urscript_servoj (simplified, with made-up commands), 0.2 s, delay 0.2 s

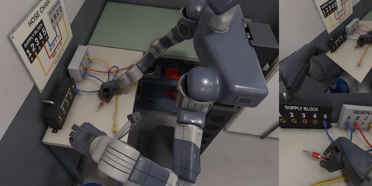R joints 39 35 -100 102 -5 -70 106, 465 6 15, 20 46 -87, 92 -39 0, 9, tips 15 30 124, 15 64 126, 6 44 75, -10 40 66, -21 39 59. L joints 84 67 -37 101 99 -104 -7, 377 369 324, 3 -27 -96, -91 40 -14, 96, tips 15 12 123, 21 -106 124, 4 -106 125, -13 -107 122, -28 -104 102. Torso joints 631. Base. Camera 236 620 909, 4 -61 -79, -99 -13 5
right: servoj([0.6739, 0.6187, -1.7490, 1.7868, -0.0895, -1.2141, 1.8459])
right: rq_move(230)
right: set_thumb([0.015, 0.030, 0.124])
right: set_index([0.015, 0.064, 0.126])
right: set_middle([0.006, 0.044, 0.075])
right: set_ring([-0.010, 0.040, 0.066])
right: set_little([-0.021, 0.039, 0.059])
left: servoj([1.4640, 1.1753, -0.6416, 1.7547, 1.7230, -1.8114, -0.1307])
left: rq_move(0)
left: set_thumb([0.015, 0.012, 0.123])
left: set_index([0.021, -0.106, 0.124])
left: set_middle([0.004, -0.106, 0.125])
left: set_ring([-0.013, -0.107, 0.122])
left: set_little([-0.028, -0.104, 0.102])
set_torso([0.631])
set_base([0.000, 0.000, 0.0000])

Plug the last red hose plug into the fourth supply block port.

right: servoj([0.6732, 0.6134, -1.7508, 1.7736, -0.0951, -1.2040, 1.8487])
right: rq_move(236)
right: set_thumb([0.015, 0.032, 0.124])
right: set_index([0.015, 0.061, 0.125])
right: set_middle([0.006, 0.044, 0.074])
right: set_little([-0.022, 0.039, 0.059])
left: servoj([1.4617, 1.1758, -0.6431, 1.7514, 1.7210, -1.8101, -0.1322])
set_base([0.000, 0.000, -0.0001])
